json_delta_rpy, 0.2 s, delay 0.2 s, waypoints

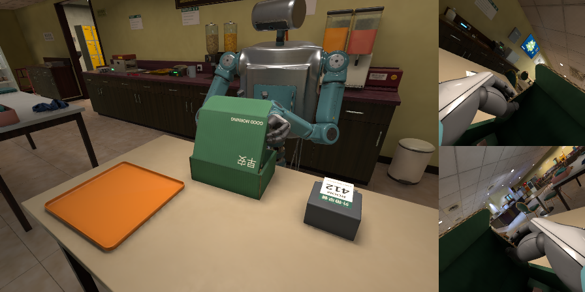R 544 -164 183, 97 21 -13, 21 -98 0, 2, tips 15 47 122, 21 64 125, 4 64 126. L 566 46 184, 90 -41 -13, -41 -91 0, 1, tips 15 -45 122, 21 -62 125, 4 -62 125. Base. Camera 1181 153 458, -82 -35 -45, -38 92 -3

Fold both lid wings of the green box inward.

{"right": {"position": {"x": -22.7, "y": -1.7, "z": -45.8}, "rotation": {"roll": 0.1, "pitch": 1.1, "yaw": 2.0}, "grip": 0.00, "thumb": {"thumb_x": 0.8, "thumb_y": 5.4, "thumb_z": -2.1}, "index": {"index_x": -0.3, "index_y": -7.0, "index_z": -1.5}, "middle": {"middle_x": 0.2, "middle_y": -5.6, "middle_z": -2.5}}, "left": {"position": {"x": -22.0, "y": 5.4, "z": -45.6}, "rotation": {"roll": 0.1, "pitch": 1.0, "yaw": -2.0}, "grip": 0.00, "thumb": {"thumb_x": 1.4, "thumb_y": -6.4, "thumb_z": -2.6}, "index": {"index_x": -1.2, "index_y": 8.1, "index_z": -2.2}, "middle": {"middle_x": 0.1, "middle_y": 3.3, "middle_z": -1.3}}, "base": {"forward": 0.5, "left": -0.4, "turn_left": 0.0}}
